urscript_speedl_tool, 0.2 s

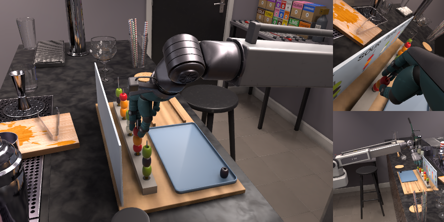R -52 366 599, -12 99 -7, -46 0 89, 16, tips 15 30 122, 24 62 123, 6 61 122, -8 28 69, -17 31 59. Base. Camera 471, 2 47 88, 100 -4 0

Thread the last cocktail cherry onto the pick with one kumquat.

speedl(in_tool([0.000, 0.000, 0.000, 0.00, 0.00, 0.00]), a=5)
rq_move(206)
set_thumb([-0.001, -0.011, -0.001])
set_index([0.001, 0.013, 0.001])
set_middle([0.000, 0.012, 0.002])
set_ring([-0.002, 0.000, -0.005])
set_little([0.000, 0.000, 0.000])
set_base([0.000, 0.000, 0.00])
